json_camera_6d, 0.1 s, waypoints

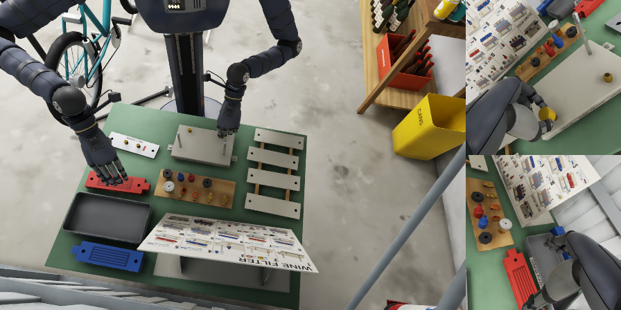R -352 24 849, -8 43 90, 53 78 -33, 96, tips 15 -12 123, 21 106 124, 4 106 125, -13 107 122, -28 104 102. L -36 -85 1032, -7 44 90, 22 -87 44, 7, tips 14 -32 124, 15 -64 125, 6 -45 63, -10 -43 56, -22 -42 51. Camera 1751, 8 -43 -90
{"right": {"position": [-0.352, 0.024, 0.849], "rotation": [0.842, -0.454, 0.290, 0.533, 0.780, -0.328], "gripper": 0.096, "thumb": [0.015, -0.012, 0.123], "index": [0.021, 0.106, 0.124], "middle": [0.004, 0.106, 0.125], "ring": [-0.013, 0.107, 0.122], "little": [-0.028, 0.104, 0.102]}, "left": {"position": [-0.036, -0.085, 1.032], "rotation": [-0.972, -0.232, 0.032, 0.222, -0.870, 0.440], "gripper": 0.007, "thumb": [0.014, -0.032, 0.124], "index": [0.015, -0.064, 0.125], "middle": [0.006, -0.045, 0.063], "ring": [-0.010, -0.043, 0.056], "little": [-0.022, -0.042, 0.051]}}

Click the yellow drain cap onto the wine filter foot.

{"right": {"position": [-0.352, 0.024, 0.849], "rotation": [0.842, -0.452, 0.294, 0.534, 0.774, -0.340], "gripper": 0.096, "thumb": [0.015, -0.012, 0.123], "index": [0.021, 0.106, 0.124], "middle": [0.004, 0.106, 0.125], "ring": [-0.013, 0.107, 0.122], "little": [-0.028, 0.104, 0.102]}, "left": {"position": [-0.036, -0.083, 1.037], "rotation": [-0.970, -0.240, 0.031, 0.229, -0.869, 0.438], "gripper": 0.000, "thumb": [0.018, -0.064, 0.110], "index": [0.021, -0.033, 0.111], "middle": [0.006, -0.045, 0.063], "ring": [-0.010, -0.043, 0.056], "little": [-0.021, -0.041, 0.051]}}
